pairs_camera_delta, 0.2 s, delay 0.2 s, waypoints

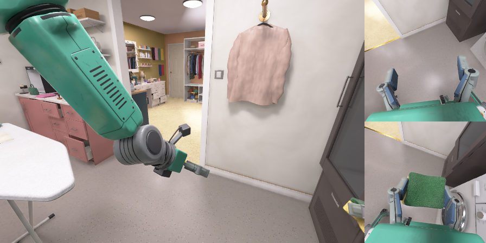R 382 179 290, 24 35 90, 95 10 -29, 71. L 17 134 475, 47 40 79, 79 21 -58, 116. Base. Head 28 20. Camera 420, 0 -94 -35

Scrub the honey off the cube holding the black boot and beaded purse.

R: position x=+0 y=+0 z=+0 rotation rx=+0.0 ry=+0.0 rz=-0.1 grip=-1 | L: position x=+0 y=+0 z=+0 | base forward=+123 left=+27 turn_left=+8.9 | head pan=-0.7 tilt=-0.2
